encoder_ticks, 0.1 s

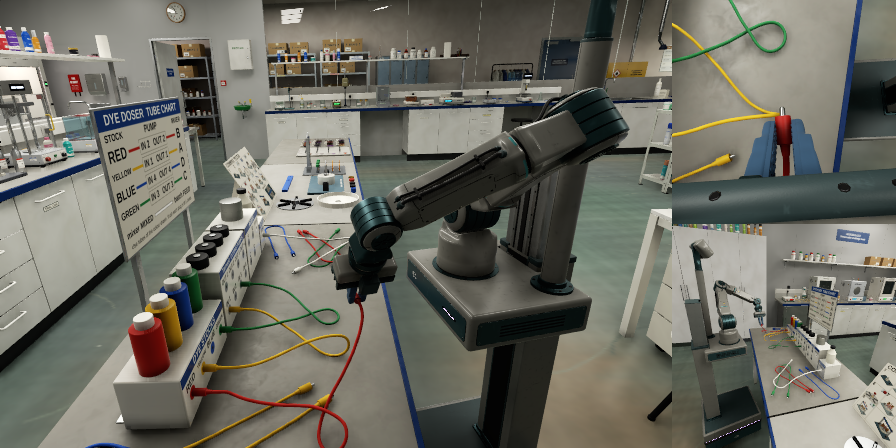R joints -95 52 -78 119 26 60 91, 398 159 179, 2 -49 -87, -100 -3 0, 13. Torso joints 554. Base. Camera 581 835 599, -20 -91 -35, -97 22 -3
970,2641,1162,3401,2348,2731,3088,13,554,0,0,2048

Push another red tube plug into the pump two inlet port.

894,2555,1059,3452,2257,2696,2993,0,553,0,0,2048
